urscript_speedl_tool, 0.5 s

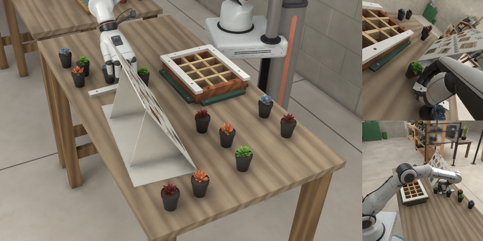R -190 892 1428, 0 100 0, 48 0 -88, 24, tips 22 41 177, 34 86 178, 9 86 178, -14 57 93, -30 56 84. Base. Camera 914, 1 60 80, 100 -1 0

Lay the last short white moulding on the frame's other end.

speedl(in_tool([0.000, 0.000, -0.042, 0.00, 0.00, 0.00]), a=5)
rq_move(241)
set_thumb([0.001, 0.017, -0.006])
set_index([-0.001, -0.008, -0.003])
set_middle([-0.001, -0.010, -0.003])
set_ring([0.000, 0.002, -0.013])
set_little([0.001, 0.002, -0.009])
set_base([0.000, 0.000, 0.000])
